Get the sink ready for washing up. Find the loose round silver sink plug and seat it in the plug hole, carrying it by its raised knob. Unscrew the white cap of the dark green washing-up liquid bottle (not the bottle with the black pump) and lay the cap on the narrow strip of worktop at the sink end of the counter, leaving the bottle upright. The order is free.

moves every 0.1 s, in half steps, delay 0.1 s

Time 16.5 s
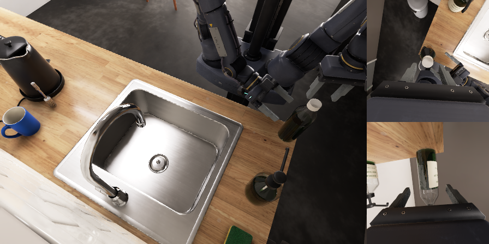C560 R588650350573526436566500575094e512568411 L598619342500600500401500514058e648558402

R549516462 L502530503
R549516462 L502528503
R545514467500498500500 L502526503
R534510475 L501520504
R523506483 L500514503
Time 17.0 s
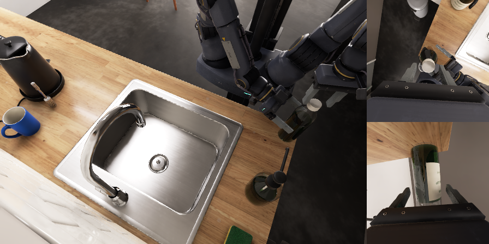C560 R600654341573526437565500576094e520573401 L599627342500600500401500514058e648558402

R512502493 L500506503
L500502503
hold
hold
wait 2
R497500502
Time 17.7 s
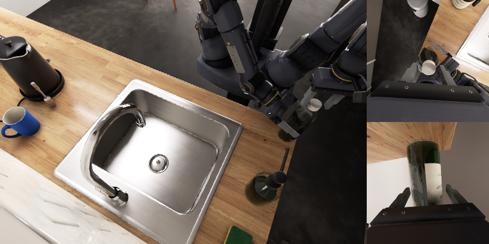C560 R603655338573526437565500576094e523575399 L599629342500600500401500514058e648558402

R495500504
hold
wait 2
R500498503499500498466 L500498503500500500460
L500498503500500500460
R500498503500500500500 L500498503500500500460
